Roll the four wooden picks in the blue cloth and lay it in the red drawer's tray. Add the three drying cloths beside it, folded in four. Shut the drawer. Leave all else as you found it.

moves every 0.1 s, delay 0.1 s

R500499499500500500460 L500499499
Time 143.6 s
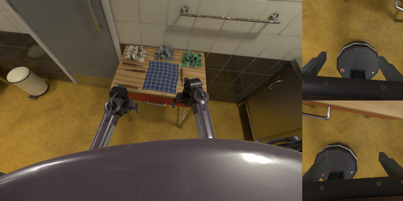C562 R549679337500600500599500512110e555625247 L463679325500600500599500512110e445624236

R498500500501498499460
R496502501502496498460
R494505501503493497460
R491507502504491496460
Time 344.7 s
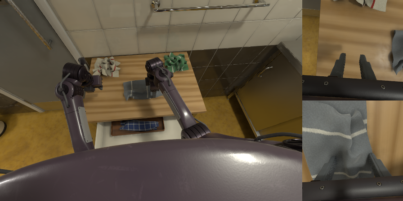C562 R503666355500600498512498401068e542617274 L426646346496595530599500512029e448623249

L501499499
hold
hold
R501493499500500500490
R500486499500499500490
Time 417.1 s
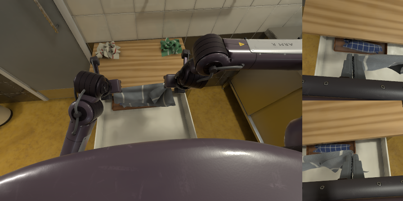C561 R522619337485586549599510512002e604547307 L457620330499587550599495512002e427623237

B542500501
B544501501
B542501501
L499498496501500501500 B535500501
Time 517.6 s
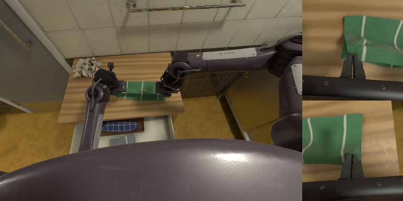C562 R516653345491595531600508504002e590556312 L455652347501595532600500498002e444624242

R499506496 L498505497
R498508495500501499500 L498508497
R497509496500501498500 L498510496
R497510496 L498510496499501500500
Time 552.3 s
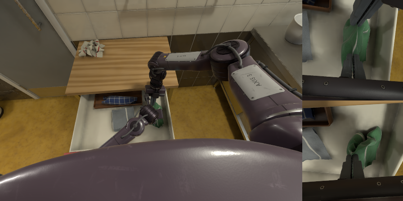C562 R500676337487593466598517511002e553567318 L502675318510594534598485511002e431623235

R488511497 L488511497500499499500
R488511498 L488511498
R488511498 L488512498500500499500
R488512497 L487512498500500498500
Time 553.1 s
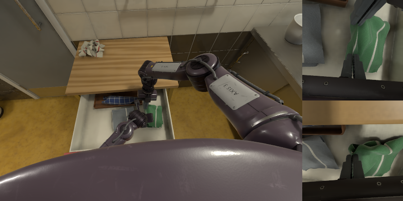C562 R489687336487593466598517511002e537577312 L491686317514593534598481511002e429623226

R492509498 L493509499
R494507498 L494507499500500499500
R495506498 L494506498
R496504498 L496505498
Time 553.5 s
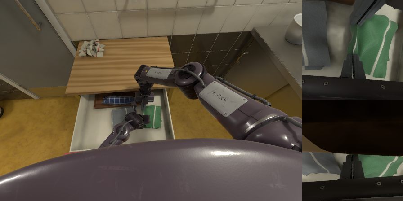C562 R486691336487593466598517511002e531581308 L488690316515593534597480511002e429623224

R497503498 L497504499
R498502498
L499501499
hold
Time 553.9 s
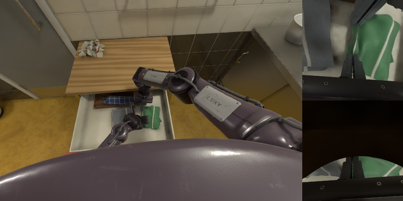C562 R484693335487593466598517511002e528582307 L486692316515593534597480511002e429622224

L500500500
hold
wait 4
L502500499
hold
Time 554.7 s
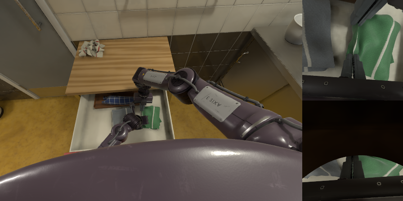C562 R484693335487593466598517511002e528582307 L486692317515593534597480511002e429622224

hold
hold
R501500499500500500527 L500499500500500499526
hold
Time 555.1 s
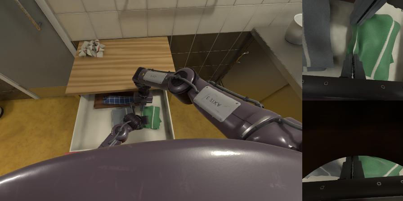C562 R484693336487593466598517511002e527583306 L486692317516593534597479511002e429623224

hold
R501499498 L501500499
hold
hold
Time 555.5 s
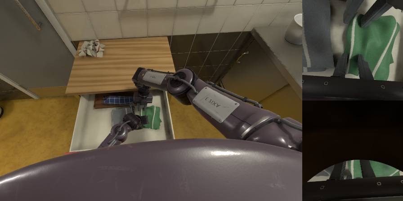C562 R484693336487593466598517511029e527583306 L486692317516593534597479511028e429623223

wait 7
R502499498
R503499497
hold
hold
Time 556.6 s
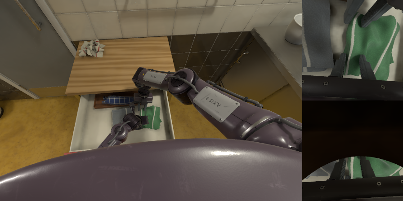C562 R484693335487593466598517511029e528582307 L486692317516593534597479511028e429623223

hold
hold
Re501496503
hold
Re501496503 L501499499500500501500
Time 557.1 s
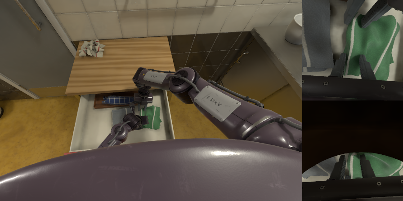C562 R484693335487593466598517511029e529581308 L486692317516593534597479511028e429623223

R500498499 L500499499501500502500
R500498500 L499500499501500502500
R499498499 L499500499
R498499498 L497500499499500502500
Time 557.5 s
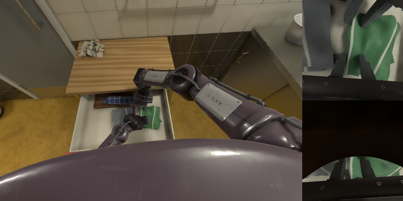C562 R484693336487593466598517511029e529580308 L486692316514593534598481511028e428622224

R497499498 L496499499499500503500
R495499498 L494499498500500504500
R493499498501500500500 L492499498500500504500
R492499497 L491499498500500505500
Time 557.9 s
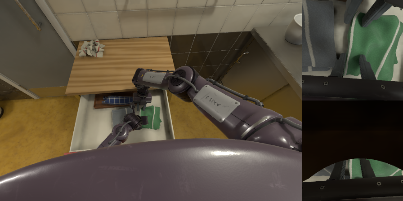C562 R482693335487593466598517511029e526581306 L484692316510594533598486511028e426622226

R491498497 L491499498500500505500
R491497497 L491498499499500504500
R491496498 L492497499499500503500
R493494498 L494494499500500502500
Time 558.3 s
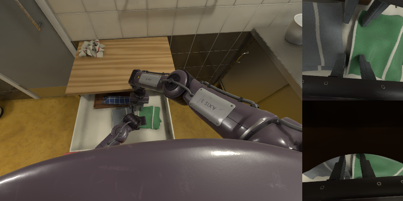C562 R477692335487593467598517511029e522582304 L480692316504595532599492511028e424621227

R495490498 L494491498
R498486498 L495487498
R501483498 L495483498
R503479498501500500500 L495479497501500500500
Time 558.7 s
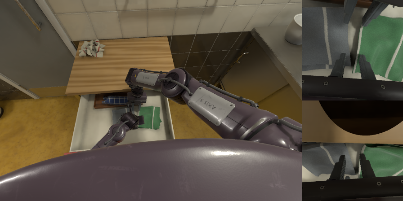C562 R475688334487594467598517511029e525578307 L477687315503595533599493511028e422621225

R505473499502500500500e523486516 L495475497
R505469500e524485514 L495472496501500501500
R506467500501500501500 L495469497
R506467500502500500500 L494469496501500500500
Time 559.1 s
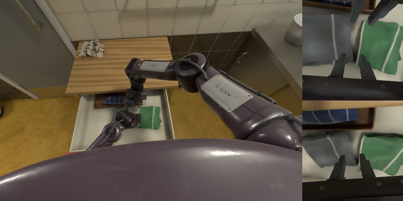C562 R476676335487594469598517511029e536570315 L474675314502594534599494511028e420620221

R507469500502501500500 L493471496501500500500
R508472500503501500500 L491472497502500501500
R509473501505501500500 L490473498
R510474503506501500500 L488475498502500502500
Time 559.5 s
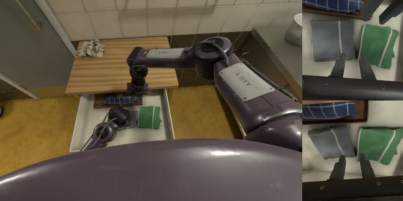C562 R479662336487596474598517511029e547562319 L470662313502593536599494511028e420619217

R512474503507501500500 L486475499
R513475504507501500500e521481503 L484474500502499501500
R515475504507501500500 L483475500502499501500
R516476504506501499500 L482476501502500502500
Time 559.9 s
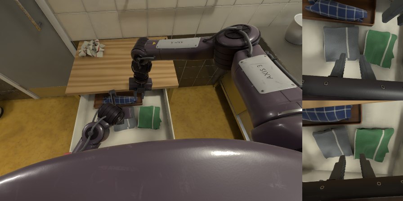C562 R484651338486598485598516511029e558554320 L463651313500592539599495511028e423618212

R515478504505501499500 L483478502
R513482504505500500500 L484482502501500501500
R510486503504500500500 L488487500501500501500e514503497
R506492501502501500500 L493491500501500501500e507502500
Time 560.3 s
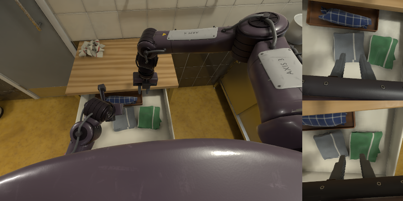C562 R490643340486599494598514512029e565549320 L456643313499592540599496511028e430620208

R503496500501500500500 L496496500e503501502
Le501501502
L500500499
hold
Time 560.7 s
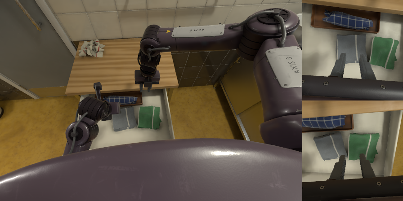C562 R491641340486599495598514512029e566548320 L454641314499591541599497511028e431620208

hold
hold
R500500499
R499500500
hold
